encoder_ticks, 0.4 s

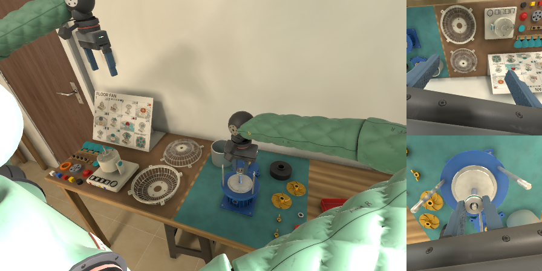R joints 105 39 -113 119 -87 72 -116, 656 -99 955, 0 0 -100, -21 98 0, 28. L joints 138 69 -102 124 123 -107 54, 516 350 1334, 0 0 -100, 8 100 0, 110. Torso joints 665. Base. Camera 107 -363 1571, 64 49 -59, 56 -82 -8
3240,2495,763,3398,1062,2871,732,28,3618,2828,885,3457,3444,834,2662,110,665,0,0,2048

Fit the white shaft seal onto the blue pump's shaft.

3225,2489,746,3393,1041,2855,737,17,3617,2828,885,3456,3444,834,2661,110,665,0,0,2048
